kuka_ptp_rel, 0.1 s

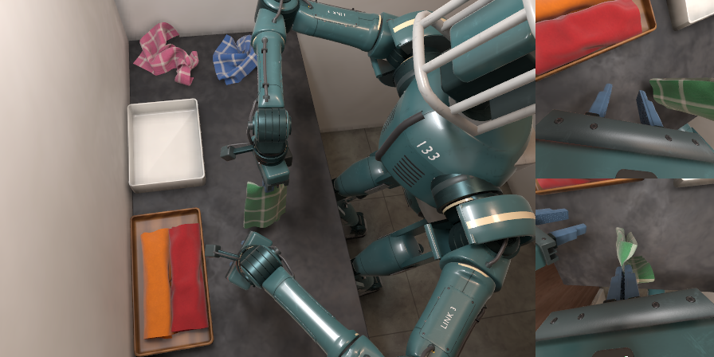R joints 98 20 -89 102 100 -84 73, 402 9 208, -1 14 -99, 17 -98 -14, 3. L joints 101 46 -112 105 -80 53 19, 481 137 121, 14 -36 -92, -59 -78 21, 44. Torso joints 322. Camera 511 372 1063, -12 -40 -91, -99 15 6

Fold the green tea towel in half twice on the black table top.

R: PTP_REL {A1 -0.11, A2 -0.68, A3 -0.11, A4 -0.27, A5 -0.30, A6 0.39, A7 2.31}
R: GRIP(0.0)
L: PTP_REL {A1 0.73, A2 -0.19, A3 -0.12, A4 -0.79, A5 0.56, A6 2.12, A7 0.30}
